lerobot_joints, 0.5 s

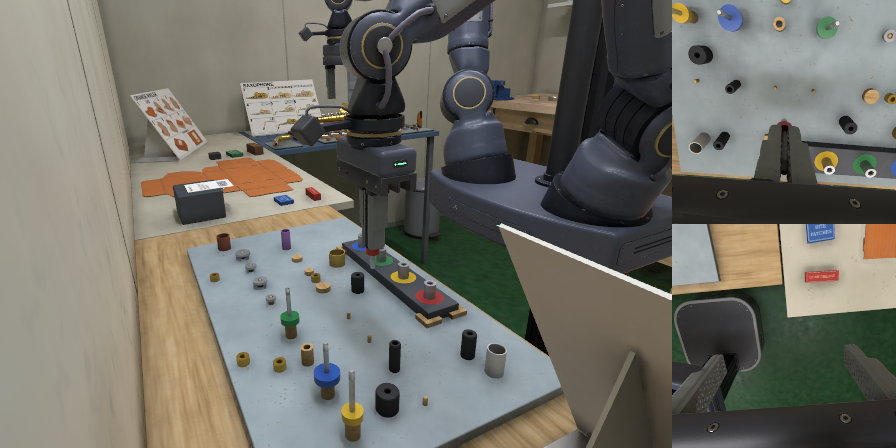R joints 34 -11 3 108 -17 73 -27, 275 -418 1086, 0 0 -100, 0 -100 0, 110. L joints -18 38 -11 89 -15 57 18, 510 152 961, 0 0 -100, 0 -100 0, 5. Torso joints 529. Base. Camera 756 577 1174, -39 -85 -37, -90 43 -3
{"right_j1.pos": 33.5, "right_j2.pos": -10.6, "right_j3.pos": 2.9, "right_j4.pos": 108.3, "right_j5.pos": -17.4, "right_j6.pos": 72.6, "right_j7.pos": -26.8, "right_grip.pos": 100, "left_j1.pos": -18.0, "left_j2.pos": 37.9, "left_j3.pos": -11.3, "left_j4.pos": 89.3, "left_j5.pos": -15.4, "left_j6.pos": 57.3, "left_j7.pos": 17.9, "left_grip.pos": 4, "t1.pos": 528.5, "forward.pos": 0.0, "left.pos": 0.0, "turn_left.pos": 0.0}

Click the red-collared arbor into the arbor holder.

{"right_j1.pos": 33.5, "right_j2.pos": -10.4, "right_j3.pos": 2.9, "right_j4.pos": 108.2, "right_j5.pos": -17.4, "right_j6.pos": 72.6, "right_j7.pos": -26.7, "right_grip.pos": 100, "left_j1.pos": -24.0, "left_j2.pos": 30.5, "left_j3.pos": -13.1, "left_j4.pos": 112.1, "left_j5.pos": -18.8, "left_j6.pos": 44.3, "left_j7.pos": 26.9, "left_grip.pos": 0, "t1.pos": 528.5, "forward.pos": 0.1, "left.pos": -0.2, "turn_left.pos": 0.0}
